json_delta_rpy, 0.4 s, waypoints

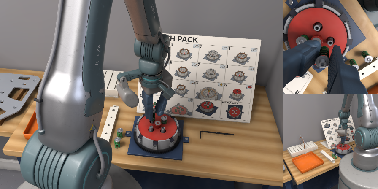R 401 -7 125, 0 -1 -100, -77 63 -1, 18. Camera -203 -259 754, 70 33 -64, 43 -90 0

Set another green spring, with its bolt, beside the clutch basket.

{"arm": {"position": {"x": 0.0, "y": 94.4, "z": -12.4}, "rotation": {"roll": 0.1, "pitch": 0.3, "yaw": -26.3}, "grip": 0.17}}
